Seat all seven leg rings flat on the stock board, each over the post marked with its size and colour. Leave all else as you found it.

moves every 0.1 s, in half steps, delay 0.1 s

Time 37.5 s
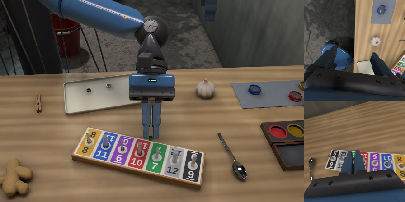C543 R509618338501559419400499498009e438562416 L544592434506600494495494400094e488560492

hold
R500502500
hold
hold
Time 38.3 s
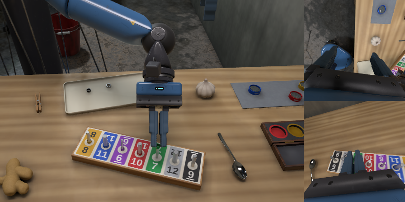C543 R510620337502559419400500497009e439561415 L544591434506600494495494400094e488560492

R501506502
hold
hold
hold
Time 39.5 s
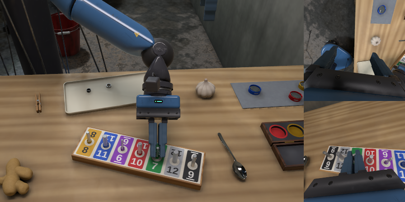C543 R510629337502559419400500497009e444559414 L544591434506600494495494400094e488560492

hold
R500500500500502500516
hold
hold
hold
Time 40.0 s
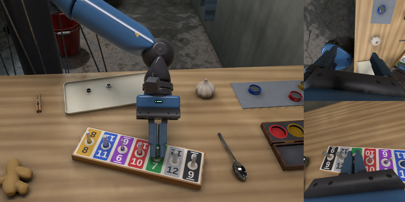C543 R510629337501559419400500498009e444558413 L544591434506600494495494400094e488560492

hold
hold
hold
hold
R499482509
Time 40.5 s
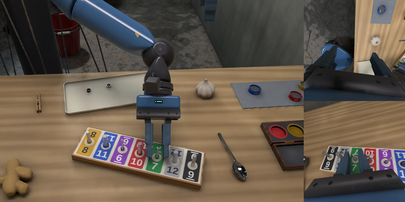C543 R510629337501559419400500498025e444558413 L544591434506600494495494400094e488560492

R498462522
R487454545500498500500
R474454567
R458470582500494500500
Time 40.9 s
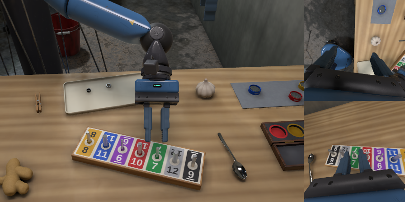C543 R507620347502559419400500497025e433564421 L544591434506600494495494400094e489560492

R452488589500490500500
R449502592498490501500
R448508590498488501500
R448512590500486500500
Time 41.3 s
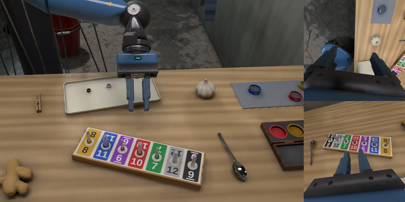C543 R496619367509559420401500489025e414570429 L544591434506600494495494400094e489560492

R447516591500484500500
R447520591498484501500
R448524588500484500500
R452528587500484500500
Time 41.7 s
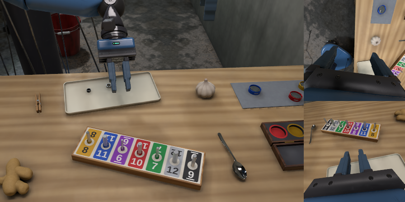C543 R485623387519559421403500476025e396570432 L544591434506600494495494400094e489559492

R455532579500486500500
R467530560500488500500
R480524538500492500500
R490514519500496500500
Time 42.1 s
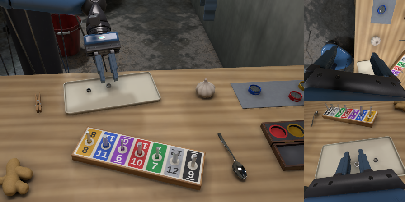C543 R477629401526558423405500468025e388569428 L544591434506600494495494400094e488560492

hold
R500502500
hold
R500502500
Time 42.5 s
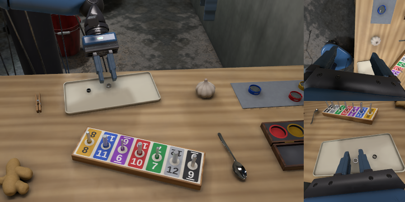C543 R477630401527558423406500467025e388569428 L544591434506600494495494400094e488560492

R500510500
R501518502
R501516502
R501512502
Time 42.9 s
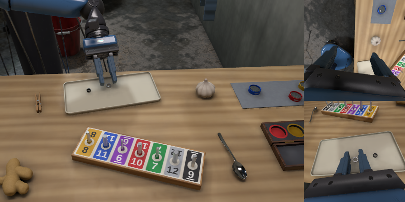C543 R477633402527558423405500467025e389570428 L544591434506600494495494400094e488560492

hold
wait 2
R500500500500500500475
hold
hold
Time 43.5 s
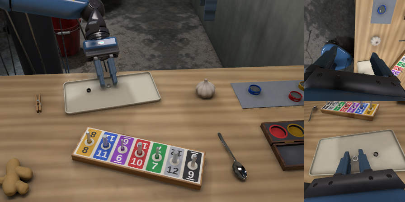C543 R477633402527558423405500467021e389570428 L544591434506600494495494400094e488560492

hold
hold
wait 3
R505484490
R513466478
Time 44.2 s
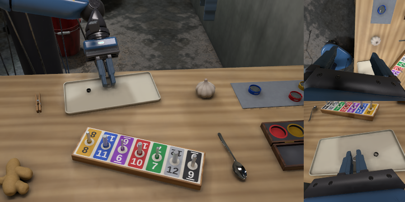C543 R477633401527558423406500467014e389570429 L544591434506600494495494400094e488560492

R527456458
R541452438500502500500
R549456426
R553464420500504500500
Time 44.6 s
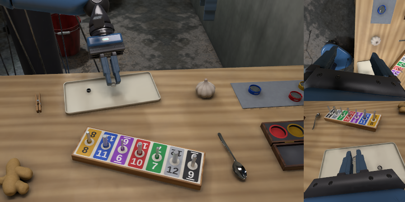C543 R484623390526559424405500468014e393570432 L544591434506600494495494400094e488560492

R556472417500506500500
R557476414498506501500
R556482415498504501500
R556486415499504498500
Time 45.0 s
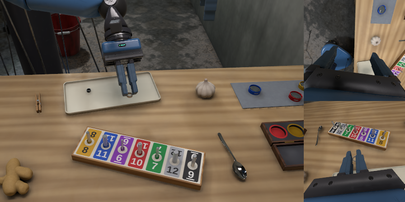C543 R497618372523559422404500472014e408570431 L544591434506600494495494400094e488560492

R557490412499506498500
R557494414500506500500
R557498414500504500500
R556502417500502500500
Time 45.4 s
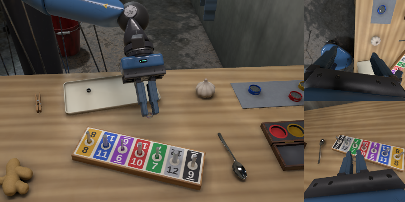C543 R509616352519559421403500476014e426567423 L544591434506600494495494400094e488560492

R549508426500502500500
R539512440
R526512462
R514510482
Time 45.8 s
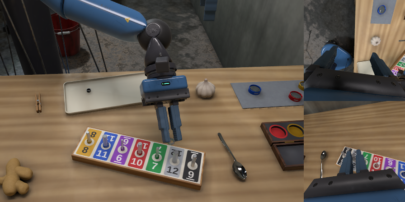C543 R519618337518559421403500477014e439561415 L544591434506600494495494400094e488560492

hold
R500500500
hold
hold
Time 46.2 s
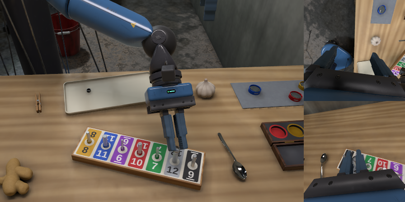C543 R520619335519559421403500477014e440560414 L544591435506600494495494400094e488560492

R500502500
R500506500
R500508500
R501508502
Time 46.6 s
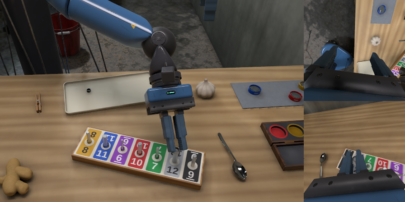C543 R520621335518559421403500477014e441560414 L544591434506600494495494400094e488560492

hold
R500500500
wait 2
R500512500
R500524500
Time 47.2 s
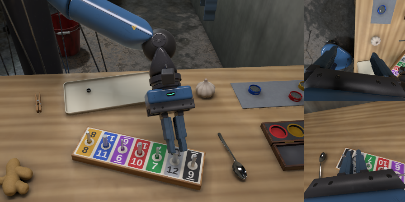C543 R520621335519559421403500477014e442559413 L544591434506600494495494400094e488560492

R500530500
R499530503
R501522502
R500514500
